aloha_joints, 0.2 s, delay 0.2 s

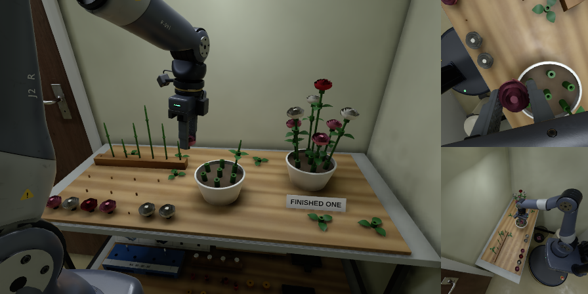R joints 27 27 89 5 70 81, 435 -166 202, -4 11 -99, 94 -32 -8, 34. Torso joints 523. Base. Camera -108 -255 477, 88 1 -48, -1 -100 -4
[0.463, 0.472, 1.545, 0.090, 1.214, 1.408, 0.31, 0.523, 0.000, 0.000, 0.000]

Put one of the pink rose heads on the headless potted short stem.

[0.620, 0.639, 1.192, 0.103, 1.456, 1.306, 0.29, 0.523, 0.000, 0.000, 0.000]
